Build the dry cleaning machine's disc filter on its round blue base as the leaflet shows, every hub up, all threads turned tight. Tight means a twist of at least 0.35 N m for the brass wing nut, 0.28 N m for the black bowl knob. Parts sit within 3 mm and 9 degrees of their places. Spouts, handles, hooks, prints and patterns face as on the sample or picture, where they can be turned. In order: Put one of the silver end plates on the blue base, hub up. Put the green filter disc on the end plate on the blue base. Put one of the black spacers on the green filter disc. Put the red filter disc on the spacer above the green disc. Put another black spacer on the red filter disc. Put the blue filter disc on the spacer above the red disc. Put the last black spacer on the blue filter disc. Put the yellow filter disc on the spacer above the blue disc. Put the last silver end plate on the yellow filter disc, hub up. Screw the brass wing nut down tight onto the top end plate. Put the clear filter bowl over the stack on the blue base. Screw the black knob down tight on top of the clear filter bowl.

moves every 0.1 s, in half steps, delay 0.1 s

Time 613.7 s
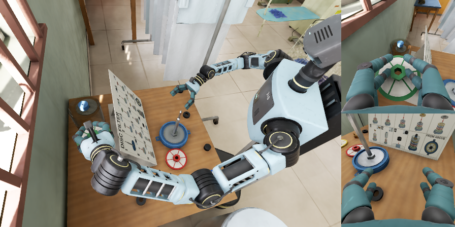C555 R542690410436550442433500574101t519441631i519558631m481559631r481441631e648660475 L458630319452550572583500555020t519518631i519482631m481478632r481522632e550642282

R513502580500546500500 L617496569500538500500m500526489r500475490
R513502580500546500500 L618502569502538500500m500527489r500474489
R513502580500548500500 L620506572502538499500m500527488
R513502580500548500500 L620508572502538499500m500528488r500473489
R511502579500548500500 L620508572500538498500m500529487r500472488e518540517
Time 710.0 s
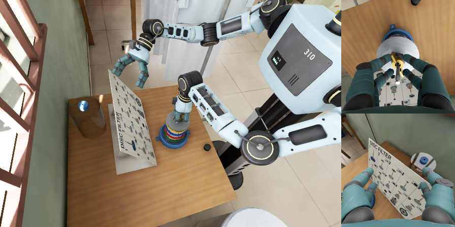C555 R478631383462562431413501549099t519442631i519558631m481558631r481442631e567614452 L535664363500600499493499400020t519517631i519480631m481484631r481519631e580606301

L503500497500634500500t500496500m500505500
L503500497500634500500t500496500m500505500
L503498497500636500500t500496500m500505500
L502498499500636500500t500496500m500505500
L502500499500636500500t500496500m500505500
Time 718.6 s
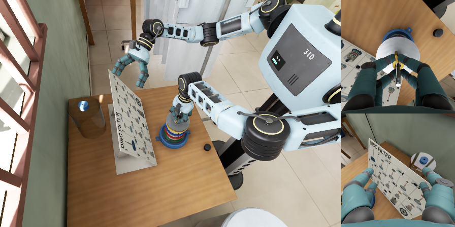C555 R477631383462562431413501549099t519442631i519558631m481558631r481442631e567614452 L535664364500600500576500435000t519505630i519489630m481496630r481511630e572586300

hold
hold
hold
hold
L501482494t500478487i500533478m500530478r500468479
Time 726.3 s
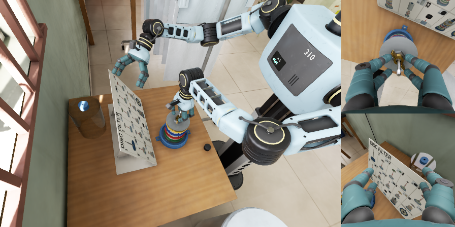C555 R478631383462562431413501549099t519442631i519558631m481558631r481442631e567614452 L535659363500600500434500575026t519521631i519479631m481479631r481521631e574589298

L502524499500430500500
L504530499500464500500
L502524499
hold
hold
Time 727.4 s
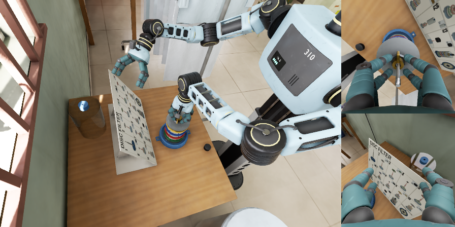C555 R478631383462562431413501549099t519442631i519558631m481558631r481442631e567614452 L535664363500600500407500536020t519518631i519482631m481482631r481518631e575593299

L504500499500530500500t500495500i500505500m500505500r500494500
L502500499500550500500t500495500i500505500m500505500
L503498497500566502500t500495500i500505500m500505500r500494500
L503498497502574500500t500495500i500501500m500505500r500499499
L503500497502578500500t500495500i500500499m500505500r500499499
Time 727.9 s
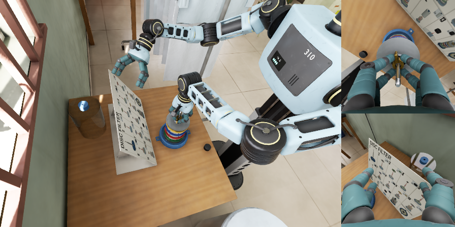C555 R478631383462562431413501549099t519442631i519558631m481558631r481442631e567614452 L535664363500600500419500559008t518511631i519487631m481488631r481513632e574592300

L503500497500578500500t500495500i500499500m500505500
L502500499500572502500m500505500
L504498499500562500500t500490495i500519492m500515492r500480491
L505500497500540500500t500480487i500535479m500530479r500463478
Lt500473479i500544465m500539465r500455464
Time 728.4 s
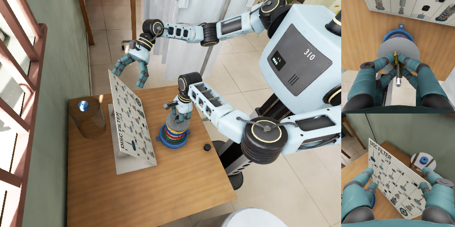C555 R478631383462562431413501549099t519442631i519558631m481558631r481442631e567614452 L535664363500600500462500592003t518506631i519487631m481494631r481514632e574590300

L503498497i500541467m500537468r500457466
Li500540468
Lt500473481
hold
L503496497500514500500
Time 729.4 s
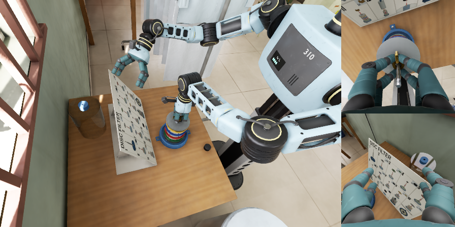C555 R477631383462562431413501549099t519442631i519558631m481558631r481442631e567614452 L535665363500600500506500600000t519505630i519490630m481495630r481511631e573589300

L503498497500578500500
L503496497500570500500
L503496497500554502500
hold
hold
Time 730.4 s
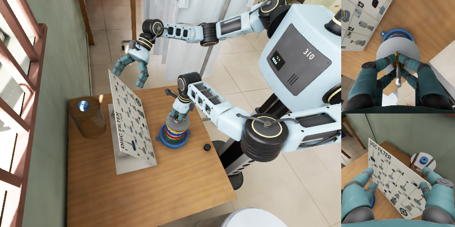C555 R477631383462562431413501549099t519442631i519558631m481558631r481442631e567614452 L535665364500600500557500582000t519505630i519490630m481495630r481511631e573588300

L503496495502550500500
L503498495501572502500
L503498495500580502500
L503498495500584502500
L503498495500582500500
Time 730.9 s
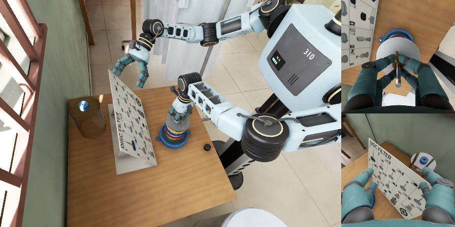C555 R478631383462562431413501549099t519442631i519558631m481558631r481442631e567614452 L535665364500600500585500552000t519505630i519490630m481495630r481511631e573587300

L503498495500576500500
L503496495502564500500
L503496495502542500500
hold
L503496495500508500500
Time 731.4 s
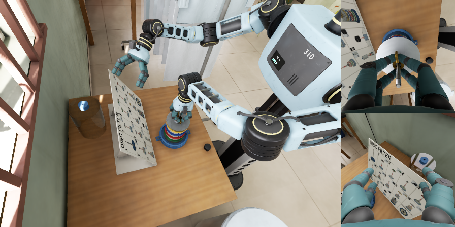C555 R477631383462562431413501549099t519442631i519558631m481558631r481442631e567614452 L535665364500600500600500508000t519505630i519490630m481496630r481511631e573586300

hold
hold
Lt499474482i500540467r500458466
L503498495502514500500
L503498495502538500500
L503498495500562500500
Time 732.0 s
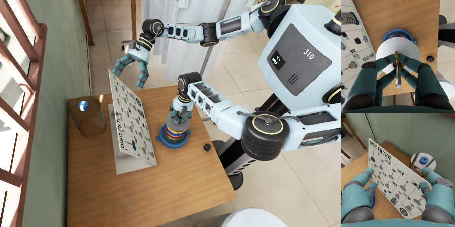C555 R477631383462562431413501549099t519442631i519558631m481558631r481442631e567614452 L535665364500600500600500502000t518505630i519490630m481496630r481511631e572586300

L503498495500578500500
L503498495500584500500
L503498495502586500500
L503498495502580500500
L501498494502574500500
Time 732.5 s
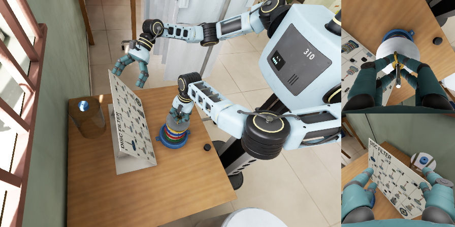C555 R478631383462562431413501549099t519442631i519558631m481558631r481442631e567614452 L535665364500600500586500449000t518503629i519488631m481496629r481512631e572585301

L501498494500558500500t500477484i500543466m501535470r500457465
hold
Lm501533471
L501498494500510500500
hold
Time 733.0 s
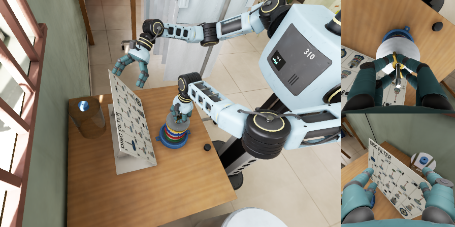C555 R478631383462562431413501549099t519442631i519558631m481558631r481442631e567614452 L535665364500600500569500428000t519502629i519487631m481498629r481513631e572585301

hold
L501476494t499483489i501536476m501526480r501463475
L501452494t500494497i500514494m500510495r500486494
L501426494t500501500i500499500m500499500r500501500
L501402494501504502500t500503500i500498500m500497500r500503500
L506392491502484509500t500506500i500496499m500495500r500504499
L509412488503458511500t500521502i500483500m500479502r500516500
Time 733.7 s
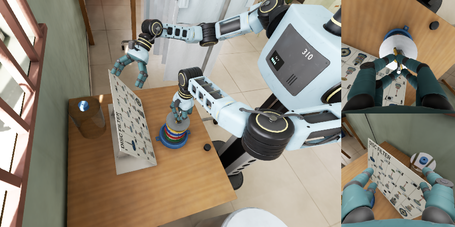C555 R477631383462562431413501549099t519442631i519558631m481558631r481442631e567614452 L535656363500600500568500426000t519503629i519486631m481498629r481514632e572580298

L507426481506428518500t500532503i500473500m500468502r500526500
L504438474509406521500t500539502i500465500m500459501r500534499
L507446471514394524500t500532500i500472499m500465500r500528499
L510448469518390525500t500520499i500484499r500517499
L512448468525388525500
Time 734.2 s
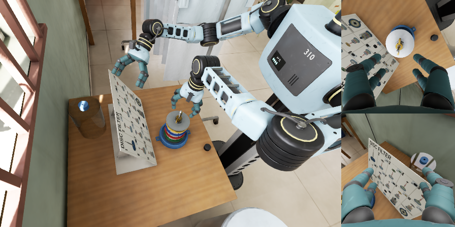C555 R477631383462562431413501549099t519442631i519558631m481558631r481442631e567614452 L536640359486599501594513469075t519544632i519453632m481458632r481546632e574572289

L512448468529390524500
L512448470533392525500
L510450469537392524500
L509450471544394524500
L510450469548396523500
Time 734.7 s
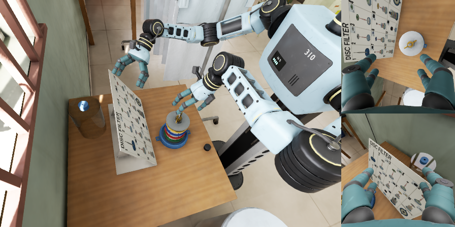C555 R478631383462562431413501549099t519442631i519558631m481558631r481442631e567614452 L537629353466594503581528551089t519553631i519447631m481447631r481553631e579569279

L510450469550400523500
L509454471550404521500
L508462475545422518500
L507470481535440515500
L505482489522466510500
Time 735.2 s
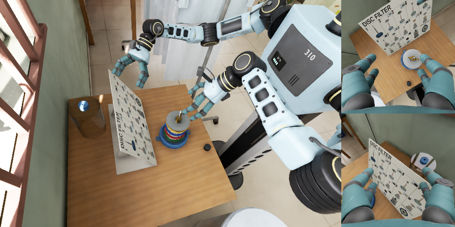C555 R478631383462562431413501549099t519442631i519558631m481558631r481442631e567614452 L539619347448585504521509597089t519553631i519447631m481447631r481553631e584570270

hold
hold
hold
hold
B500499503
B500498513
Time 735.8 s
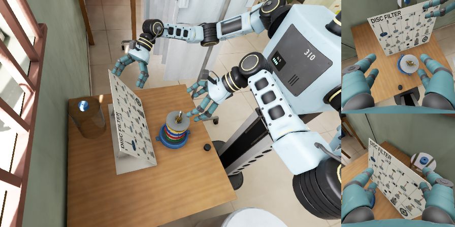C555 R478631383462562431413501549099t519442631i519558631m481558631r481442631e567614452 L539616345444582504506500600089t519553631i519447631m481447631r481553631e586571269

B499495528
B499493542
B498490554
B498489563
B498487570
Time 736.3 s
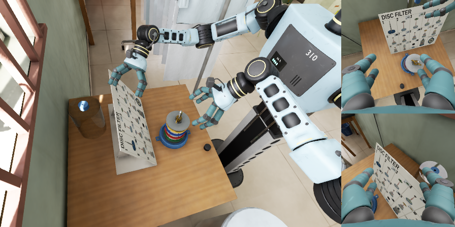C555 R477631366470562427408501539099t519442631i519558631m481558631r481442631e558614446 L543616336444582497495500600089t519553631i519447631m481447631r481553631e598571265

B499487574
B499487574
B499487572
B498488566
B498490557
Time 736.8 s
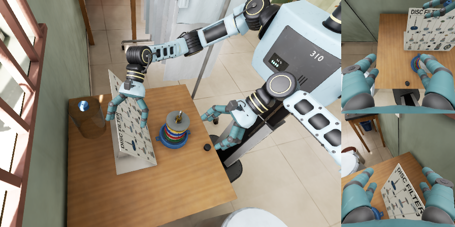C555 R484631329490562422401501513099t519442631i519558631m481558631r481442631e541614427 L555616318446583482469500595089t519553631i519447631m481447631r481553631e628571264

L503498503 B499492546
B499494533
B500497519
hold
hold
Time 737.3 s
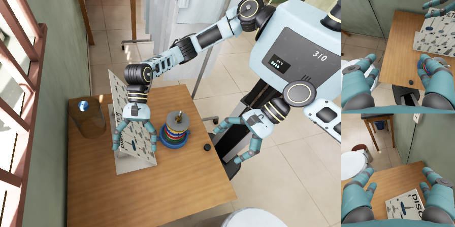C555 R493631310502562421400501498099t519442631i519558631m481558631r481442631e534614415 L565616309450582474454500589089t519553631i519447631m481447631r481553631e644571267

hold
hold
R492498525502510500500
R476498552502520500500
R456496584504532499500
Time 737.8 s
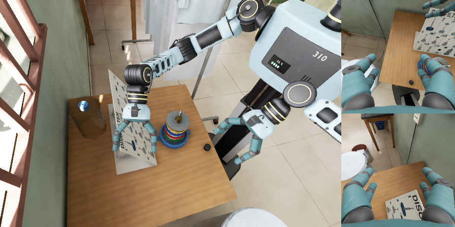C555 R493631310501562422400501499099t519442631i519558631m481558631r481442631e534614415 L565616309450582474454500589089t519553631i519447631m481447631r481553631e644571267

R445496604504540499500
R434494613506546500500e505496576
R426496611506548500500e506494564
R418496601506548500500
R411496591507548498500
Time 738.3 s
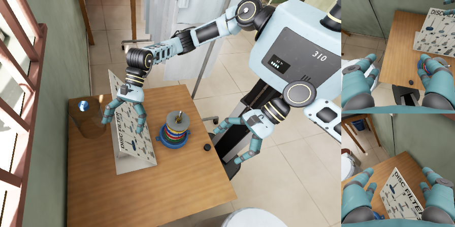C555 R479630331480565427404501528099t519442631i519558631m481558631r481442631e535614431 L565616309450582474454500589089t519553631i519447631m481447631r481553631e644572267

R402494578507548498500
R393494570507550498500
R389494564505550497500
R387496562505550497500e480484464
R389506562504550499500e480486456
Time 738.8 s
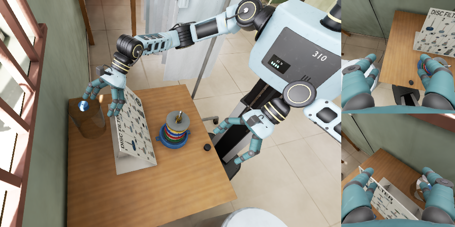C555 R457630348457568441420501559099t519442631i519558631m481558631r481442631e532610434 L565616309450582474454500589089t519553631i519447631m481447631r481553631e644571267

R393522562504550499500
R406548563504548499500
R420568562502544499500
R441572553502534500500
R460560542501526502500
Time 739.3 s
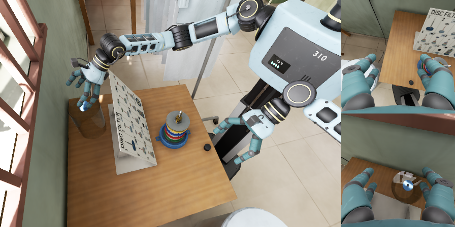C555 R434636362441571461445501584099t519442631i519558631m481558631r481442631e529607426 L565616309450582474454500589089t519553631i519447631m481447631r481553631e644571267

R481536524501516502500
hold
R502504500
hold
hold
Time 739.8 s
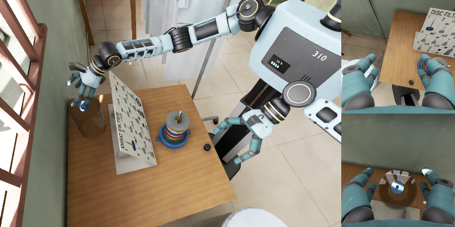C555 R428644367437571468455500590099t519442631i519558631m481558631r481442631e529607424 L565616309450582474454500589089t519553631i519447631m481447631r481553631e644571267

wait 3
R504496499
hold
R504496499
hold
hold
R504514499t500512500i500489500m500488500r500513500 L504512507500508502500t500505500i500495500m500495500r500505500
R506532500 L505528514499518504500
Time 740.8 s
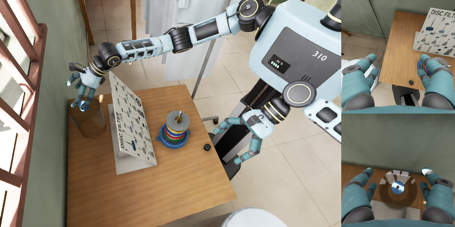C555 R428644367437571468455500590099t519442631i519558631m481558631r481442631e529607423 L565616309450583474454500589089t519553631i519447631m481447631r481553631e644571267

R506552500t500512500i500489500m500488500r500512500 L504546524498530508500
R506562500t500512500i500490500m500488500r500512500 L503560530498538510500
R504556499t500512500i500489500m500488500r500512500 L504566534497544512500m500499500
R504542499t500512500i500489500m500488500r500512500 L503570536497546512500
R504524499t500512500i500489500m500488500r500512500 L503570536499546512500
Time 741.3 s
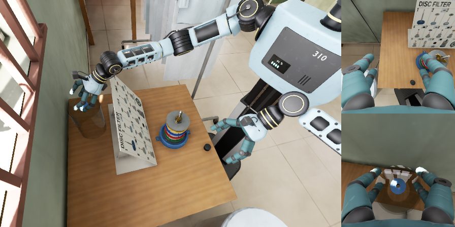C555 R428655367437571468455500590066t519460631i519543632m481541631r481459631e530609421 L564626314441579484474500597099t519558631i519442631m481442631r481558631e648577266

Rt500512500i500489500m500488500r500512500 L505570536499546512500
Rt500512500i500488500m500488500r500512500 L503570536501546511500
Rt500505500i500488500m500489500r500511500 L503570536501546511500
Rt500505500i500494500m500494500r500505500 L502570533503546511500
Rt500503500i500493500m500500499r500500499 L502572533503546513500e510522502
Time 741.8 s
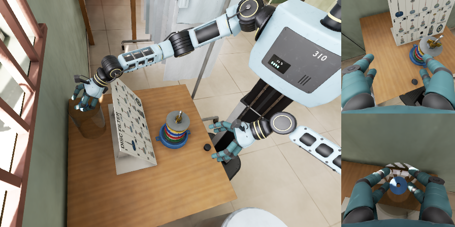C555 R428658367437571468455500590034t519477631i519527632m481526632r481475631e531610420 L564641322433574505508500600099t519558631i519442631m481442631r481558631e653585266

R504498501t500504499i500494498m500493498r500507498 L502572533503546511500
Rt500511496i500482493m500479493r500520493 L501570535503548511500
Rt500518492i500472487m500468487r500532487 L501570535505546512500e487522509
Rt500518492i500473486m500465484r500534484 L501570535506546510500e482526512
Rt500508496i500486493m500469487r500531487 L501570535508546510500e469522515
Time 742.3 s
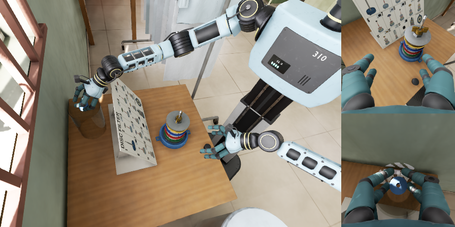C555 R428658367437571468455500590005t519488628i519510627m481525631r481476631e531610420 L563657330434568530541500591099t519558631i519442631m481442631r481558631e653589267

Rt500488505i500516507m500495500r500505500 L502566533508544510500e452508517
Rt500487505i500517507m500494500 L499554527506536508500e442492516
Rm500492500r500507500 L499540518505526505500
Rt500496502m500491499r500509499 L501524511501516502500
Ri500503501m500490498
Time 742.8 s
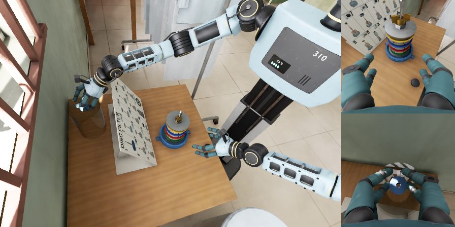C555 R428658367437571468456500590020t519481631i519517630m481525632r481475632e531610420 L563670337442563552566499575099t519558631i519442631m481442631r481558631e644591270

Rm500489497r500511498
Rm500488498r500512498
Rm500487497r500513497
Rm500486497r500513497
R502486500m500485496r500514496
R502466500m500484495r500515496e498498501
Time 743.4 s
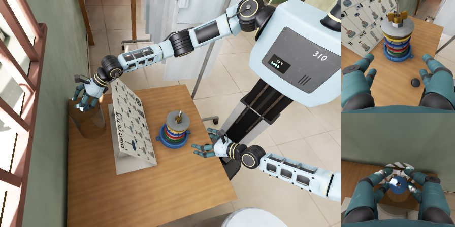C555 R428658367437571468455500590023t519480631i519520631m481525633r481475633e531610420 L563671338443562554569500572099t519558631i519442631m481442631r481558631e642590271

R502436499500498500500m500483495r500516495e496494509
R507412498500496500500m500482494r500517495e492488515
R509394496500492502500m500482494r500518494e487480517
R510386494500490502500m500481494r500519494e486474515
R510382492500488502500m500480493r500519493
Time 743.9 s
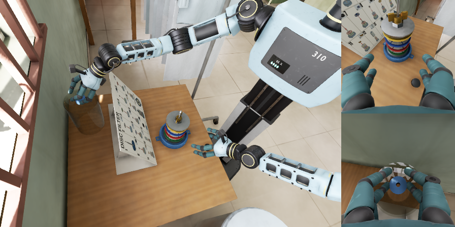C555 R428643366437571467453500588023t519480631i519520631m481525632r481475633e530608423 L563671338443562554569500573099t519558631i519442631m481442631r481558631e642590271

R508380492500486502500m500479493r500520493
R508380492500486500500m500479492r500521492
R508380492500486500500m500478492r500522492
R510380492498486500500m500477491
R510380492498488501500m500476491r500523491e479458484
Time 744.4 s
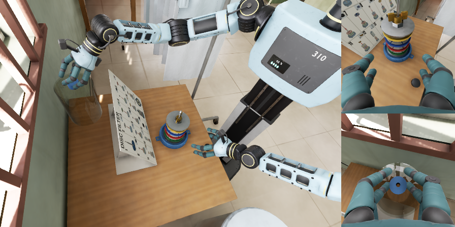C555 R429619364441570461445500583023t519480631i519520631m481524632r481475632e526601426 L563671338443562554569500573099t519558631i519442631m481442631r481558631e642590271

R510380492500488502500r500524491e481456479
R510380492500488502500m500475490r500525490e482452475
R517382492500484502500r500526490e481448477
R528386495500482502500m500474489
R548396498500476500500m500473489r500527489
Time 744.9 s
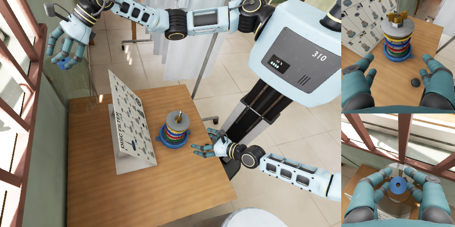C555 R431594362444569454436500577023t519480631i519520631m481524632r481475632e522591423 L563671338443562554569500573099t519558631i519442631m481442631r481558631e642590271

R570410501500472500500m500472488r500528488
R590432504498468500500r500529488
R603456508498464500500m500471488
R612476512498464500500m500470487r500530487e511524544
R617488511500462500500r500531487e517532546
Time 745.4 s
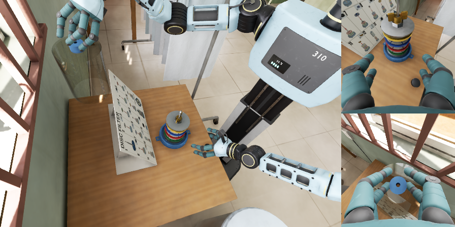C555 R447578363455569443421500562023t519480631i519520631m481524632r481476632e521588428 L563671338443562554569500572099t519558631i519442631m481442631r481558631e642590271

R617494511500462500500m500469486r500532486e520532544
R619496512500462498500e520528542
R619498512500464498500m500468485r500533485e521524538
R619498512500464498500m500467485e521524532
R619498512500462498500r500534484e520524526
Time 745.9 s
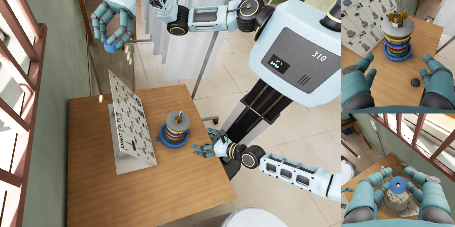C555 R472577366471568433408499539023t519480631i519520631m481524632r481476632e525594438 L563671338443562554569500573099t519558631i519442631m481442631r481558631e642590271

R617498511500462498500m500466484r500535484e520516534
R617498511500462498500r500536483e521508540
R617498511500464498500m500465483e520506536
R619496512500464498500r500537482e519502538
R619496510500462498500m500464482e518502534
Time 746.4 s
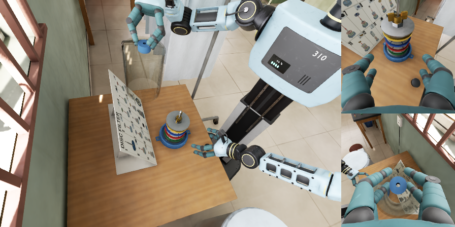C555 R496577368490568428401499513023t519480631i519520631m481524632r481476632e530598446 L563671338443562554569500572099t519558631i519442631m481442631r481558631e642590271

R618502507502462499500m500463482r500538481e519498538
R617510503502464499500m500463481e519508523
R611526495502466499500m500462481r500539480e520524511
R603544485500468498500r500540480
R589562473502472499500m500461480
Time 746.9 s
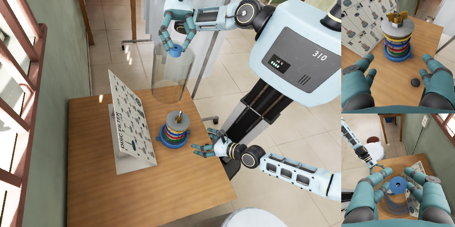C555 R521579369508569428401499487023t519480631i519520631m481524632r481476632e534600452 L563671338443562554569500573099t519558631i519442631m481442631r481558631e642590271

R577576466502478499500r500541479
R565576465504482499500
R553568470502486499500m500460479
R538548479502490499500
R521526489
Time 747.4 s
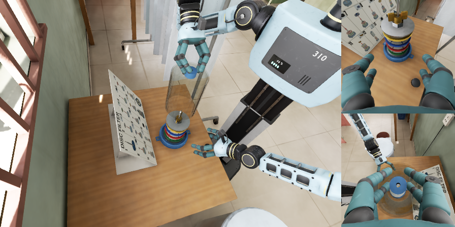C555 R535595363519570432404500473023t519480631i519520631m481524632r481476632e541610451 L563671338443562554569500573099t519558631i519442631m481442631r481558631e642590271

hold
L502500500
hold
hold
hold
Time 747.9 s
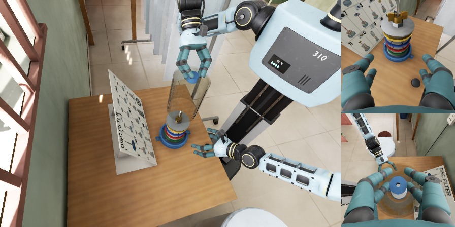C555 R537597362520571432404500472023t519480631i519520631m481524632r481476632e542612451 L563672338443562554569500573099t519558631i519442631m481442631r481558631e642590271

R502524500
R501552502
R501584502498500500500
R501604502
R501618502
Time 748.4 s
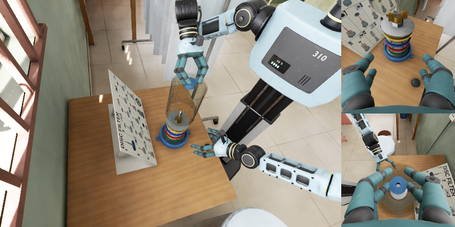C555 R536607362521570431404501471023t519480631i519520631m481524632r481476632e547616453 L563672338443562554569500573099t519558631i519442631m481442631r481558631e642590271

R503626503
R503628503e579530516
R503626503
R504606501
R504582501
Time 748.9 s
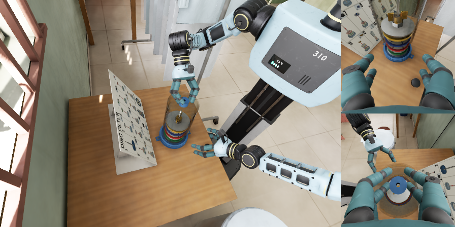C555 R536634362521569431404501471023t519480631i519520631m481524632r481476632e565624457 L563672338443562554569500573099t519558631i519442631m481442631r481558631e642590271

R504548501
hold
R503504503
hold
hold
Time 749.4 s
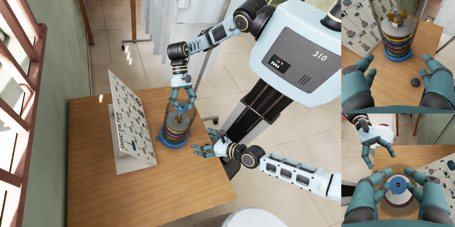C555 R536643362521570431404500472023t519480631i519520631m481524632r481476632e570625458 L563672338443562554569500573099t519558631i519442631m481442631r481558631e642590271

hold
R502506500500500502500
R502516500
R504524501
R504522501
